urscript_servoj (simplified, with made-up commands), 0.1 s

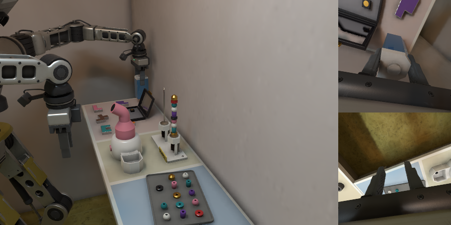R joints -41 126 45 114 -66 78 -148, 391 -262 1003, 0 0 -100, -25 97 0, 40. L joints 93 71 -97 76 -88 86 -145, 454 494 911, 0 0 -100, -50 87 0, 49. Torso joints 379. Camera 704 -945 1438, -7 90 -43, 100 8 0
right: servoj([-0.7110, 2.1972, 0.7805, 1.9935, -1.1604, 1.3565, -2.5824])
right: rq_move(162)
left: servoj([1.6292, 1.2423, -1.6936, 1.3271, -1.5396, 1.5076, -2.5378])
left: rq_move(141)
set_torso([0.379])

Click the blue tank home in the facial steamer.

left: servoj([1.6920, 1.2972, -1.6593, 1.4539, -1.5450, 1.6020, -2.3826])
left: rq_move(164)
